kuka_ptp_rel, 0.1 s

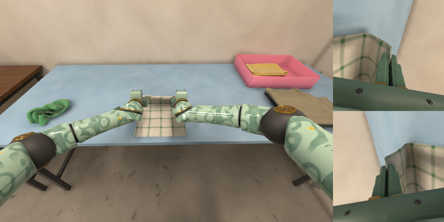R joints 81 12 -105 67 20 -64 30, 718 -68 91, 93 -1 -38, -38 -2 -92, 3. L joints 67 22 -79 73 10 -61 11, 720 136 89, 92 3 -39, 39 0 92, 3. Torso joints 308. Base. Head 0 45. Camera 159 0 546, 71 0 -71, 0 -100 0

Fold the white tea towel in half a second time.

R: PTP_REL {A1 0.21, A2 0.94, A3 -0.73, A4 3.12, A5 1.09, A6 -2.40, A7 1.29}
R: GRIP(0.2)
L: PTP_REL {A1 -1.19, A2 1.10, A3 0.25, A4 2.78, A5 -0.39, A6 -1.83, A7 0.86}
L: GRIP(0.4)
SET_torso({t1 -1.0})
